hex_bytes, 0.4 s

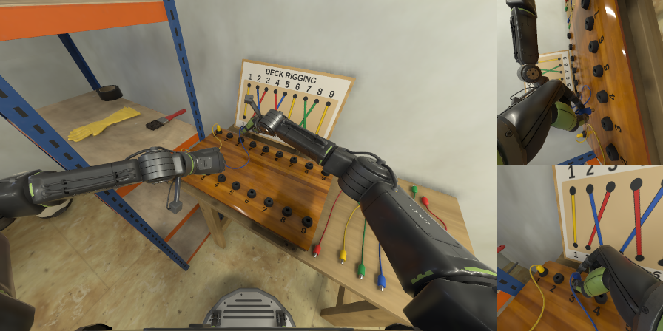R -19 413 614, -65 71 27, 40 1 92, 4, tips 15 34 124, 16 59 125, 7 45 62, -10 43 56, -22 42 51. L -115 413 398, -10 68 72, -99 0 -13, 4, tips 16 -33 125, 16 -58 126, 7 -45 63, -10 -43 56, -22 -42 50. Base. Head 0 46. Camera 526, 0 72 69, 100 0 0

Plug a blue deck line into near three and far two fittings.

8008017FF800800800FFF8008008008008008008008008008008008008008008008007FF7FF800800800FFF8008008008008008008008008008008008008008008008D296780C800800
